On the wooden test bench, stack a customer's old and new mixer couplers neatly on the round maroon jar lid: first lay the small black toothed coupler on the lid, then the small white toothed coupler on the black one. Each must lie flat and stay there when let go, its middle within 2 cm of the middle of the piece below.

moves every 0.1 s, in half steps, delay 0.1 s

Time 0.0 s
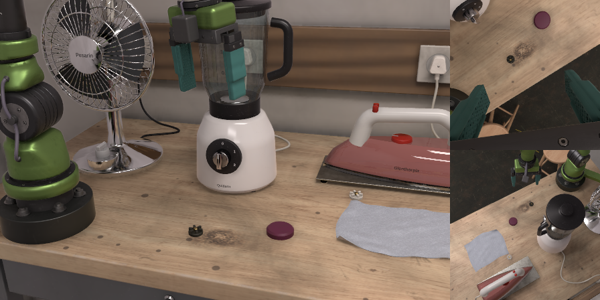C523 R488560446509600503574495433094e409493466

hold
R498514501503500498500
R494534501509500492491
R489560505516500488500
R483584506522500482480
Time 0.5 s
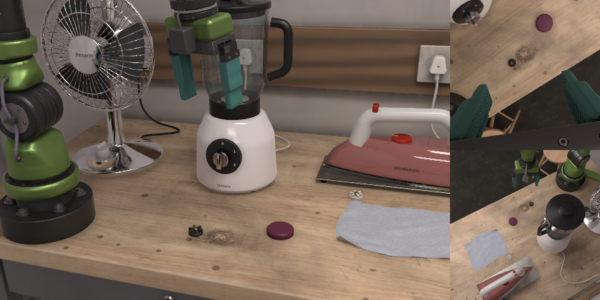C523 R487567447514599509574496432085e408493467

R481598507525500480500
R479602508527500479481
R480602510527500479500
R479602508527500479500
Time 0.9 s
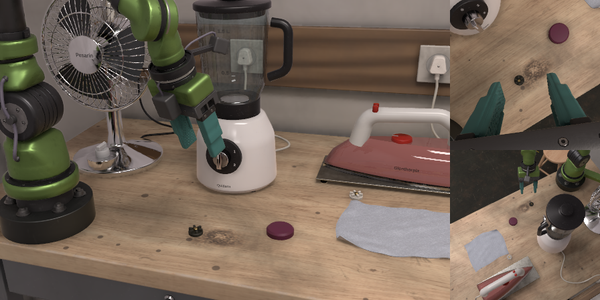C523 R483589449528592528573498432052e410493465

R481600507526500477500
R481594507524500478500
R483578503519502481500
R489556502515500486500
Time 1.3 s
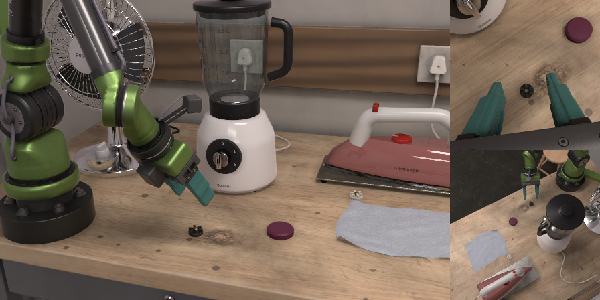C523 R478609450541580543572500431052e428496455

R496532500509500492500
R500512500
hold
hold
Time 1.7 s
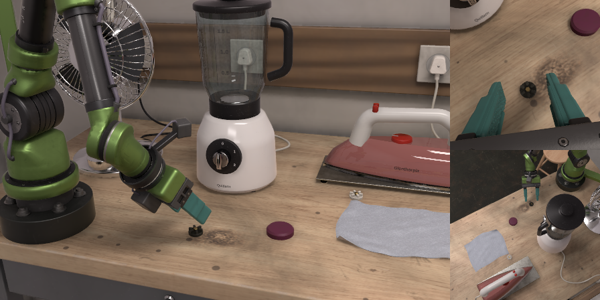C523 R478613450544577547572500431052e434499451

R507512508
R514526515
R513532513
R507530508
R504526502
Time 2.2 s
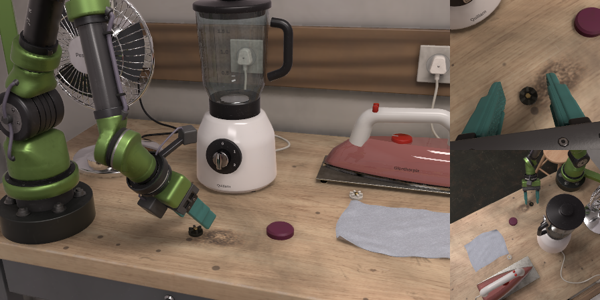C523 R480618452544577547572500431052e440502448

R502520499500500500460
R500510500500500500460
R500504500500500500460
hold
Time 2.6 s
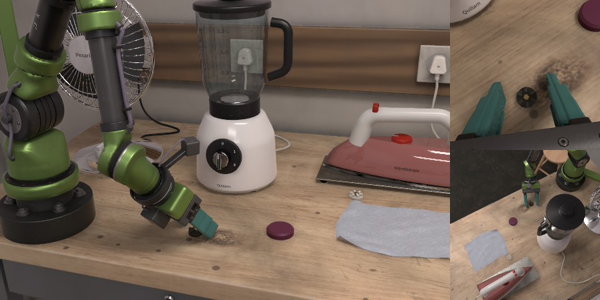C523 R480622452544577547573500431052e443504446

hold
R500500500500500500461
hold
hold
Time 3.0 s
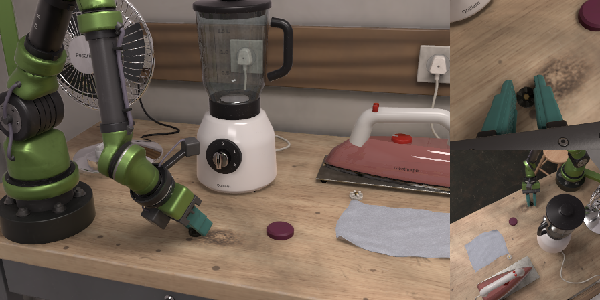C523 R480622452544577547573500431024e443504446

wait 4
R504480500500502500500
R512460500500506500500
R529450498499516498500
R548452499500528500500
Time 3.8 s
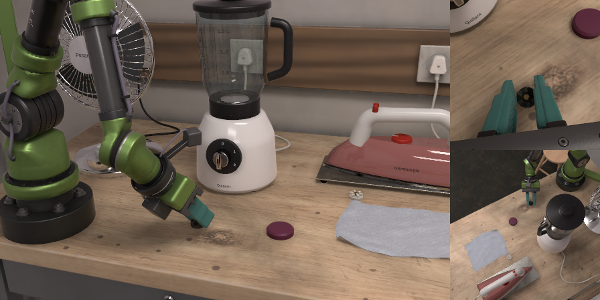C523 R483615452547577544568500427024e437500451

R567464499502534499500
R577480500502534499500
R579492499500534500500
R573500497499532498500
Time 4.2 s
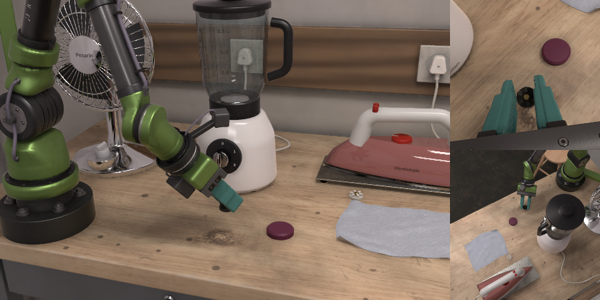C523 R499610452556577531548501412024e436498457

R556504499499524498500
R537504499500516500500
R520500497500508500500
hold
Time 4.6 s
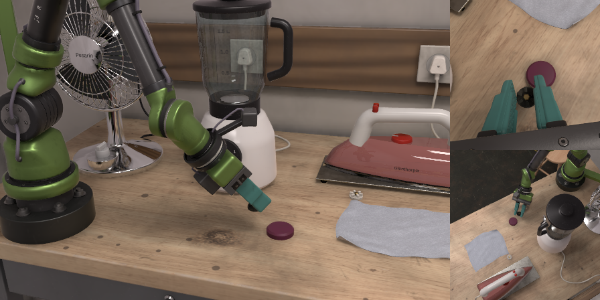C523 R508611452560577524536500407024e439500458

R500500500
hold
R503502501
R517506497
R533512492
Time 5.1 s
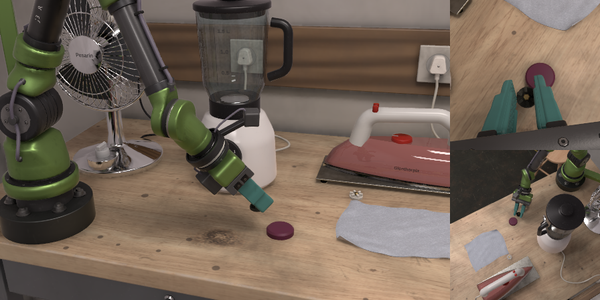C523 R509611451560577523536500407024e441500458

R541522491
R543530490
R529530494
R511526495
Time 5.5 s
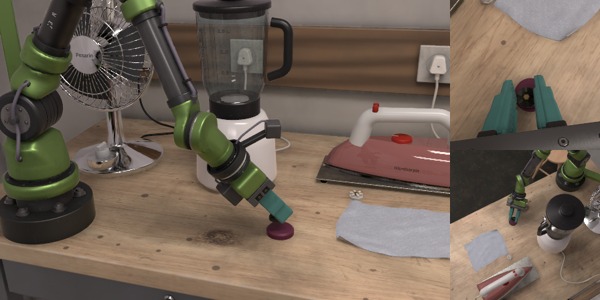C523 R517617450560577524536500407024e450505456

R502516499
R500506500500502500528
R498502501
hold
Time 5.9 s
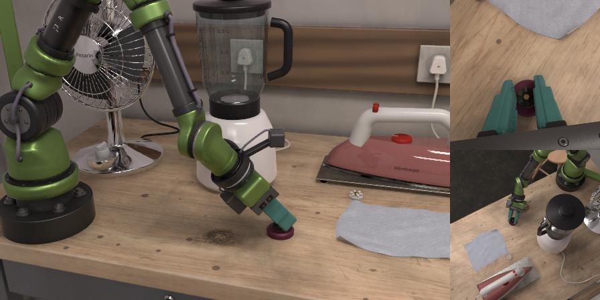C523 R518619450560577523536500407024e452507456

hold
hold
hold
hold
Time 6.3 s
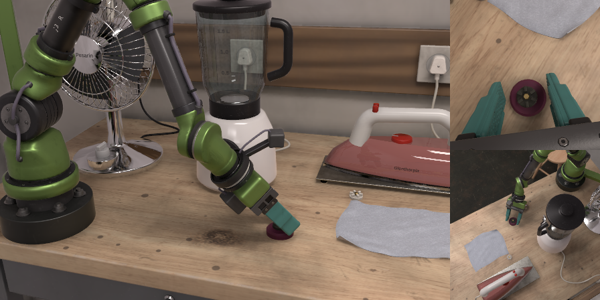C523 R517619450560577523536500407052e452507456

hold
R503484501
R508466505501500497500
R521452515501500495500
R534450529504500491500
R547462539504500488500
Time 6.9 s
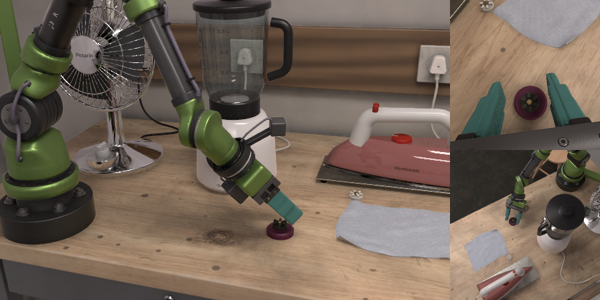C523 R521612452562575524536500407052e447503458

R553478540504500488500e510504505
R544492534504498491500
R530496522503500493500
R516498514
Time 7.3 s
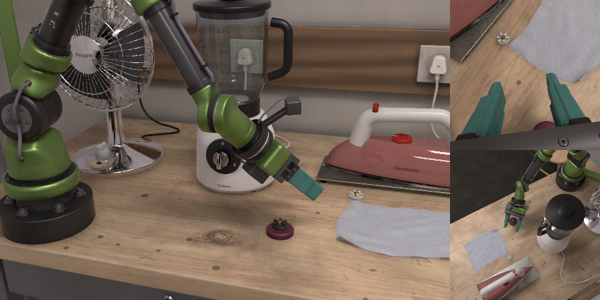C523 R530607459567569526536500407052e449504460

hold
R500500500
hold
R503502501499498498500
R516504511499492498500
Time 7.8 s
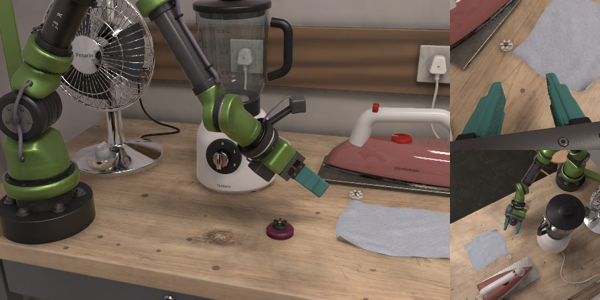C523 R531607461568568526536500407052e450505460

R534506526500486500500
R554510542500478500500
R569514552500472500500
R575516557500470500500
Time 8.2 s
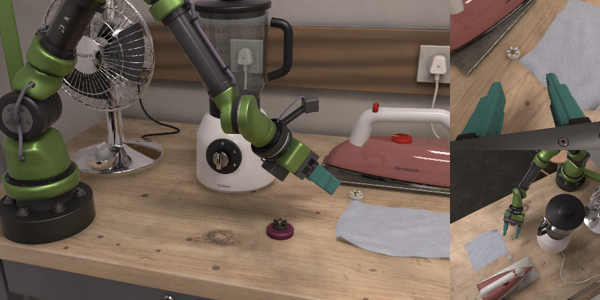C523 R540609467564568535548500412052e458510459

R571514555500470500500
R555510544500476500500
R537508529500484500500
R518504515
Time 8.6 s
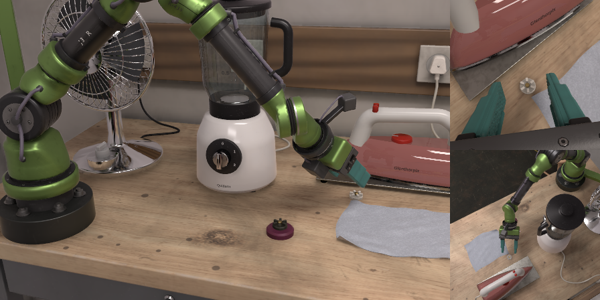C523 R554612478556568547564500423052e467519461

hold
hold
hold
R507514503
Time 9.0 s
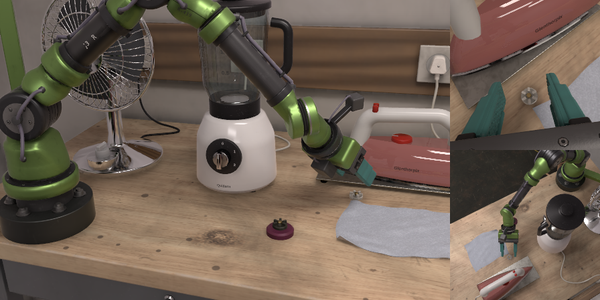C523 R555612479555568547565500424052e467520461

R511528507
R510534508
R506532506
R503526501
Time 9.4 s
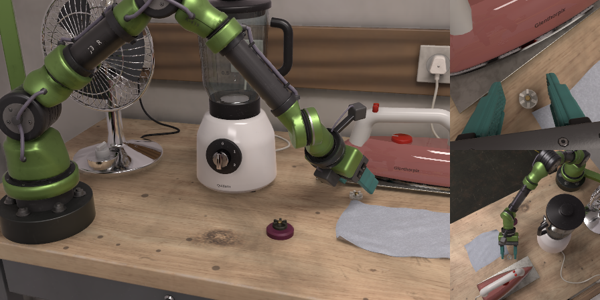C523 R557619480555568548565500424052e471524461

R500520500500500500460
R500510500500500500460
R500506500500500500460
R500502500500500500460
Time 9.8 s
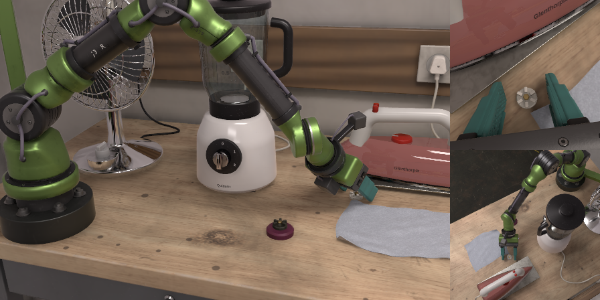C523 R557622480555568548565500424036e472526460

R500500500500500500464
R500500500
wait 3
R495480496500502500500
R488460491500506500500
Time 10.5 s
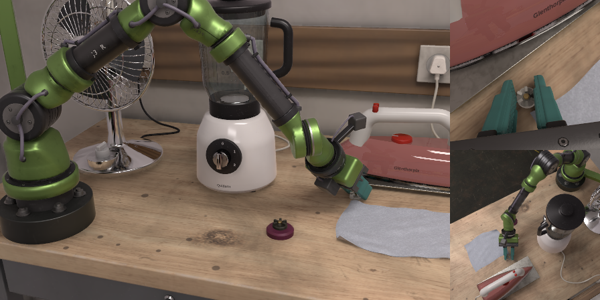C523 R557621480555568547565500424024e471525460

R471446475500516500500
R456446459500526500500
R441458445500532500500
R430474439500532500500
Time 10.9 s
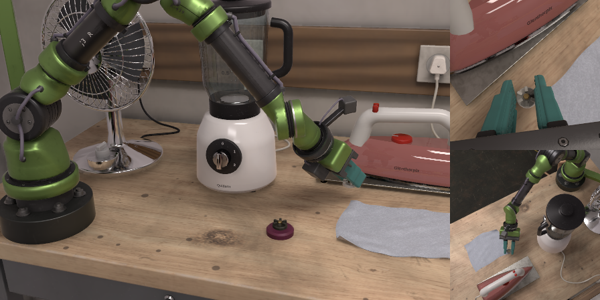C523 R550610473562568539553500415026e460513460

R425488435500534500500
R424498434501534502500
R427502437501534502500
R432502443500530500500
